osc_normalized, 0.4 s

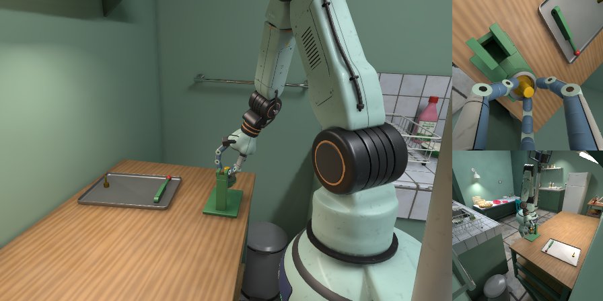R 266 -331 936, 42 -3 -91, 38 -90 20, 34, tips 0 -25 146, 22 12 146, -22 12 146. Base. Camera 137 503 1324, 15 -92 -36, -98 -17 4

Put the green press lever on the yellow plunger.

[0.006, 0.003, 0.203, -0.102, 0.025, 0.143, 0.50, 0.000, 0.000, 0.000, 0.000, 0.000, 0.000, 0.000, 0.000, 0.000, 0.000, 0.000, 0.000]
